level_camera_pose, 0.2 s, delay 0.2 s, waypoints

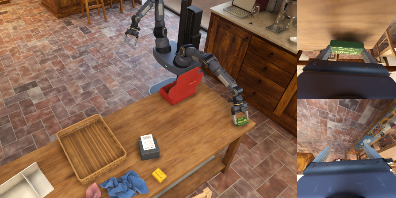R -180 1198 1957, -28 85 -45, 85 0 -53, 110. L 678 1326 1103, 22 82 -53, 92 0 38, 95. Base. Camera 2112, 0 71 71, 100 0 0
R455799739472585455585500447110 L669832526522582447592500538095 B500500500

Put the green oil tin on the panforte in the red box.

R455799740472585455585500447110 L664817543522582448592500539091 B499500500
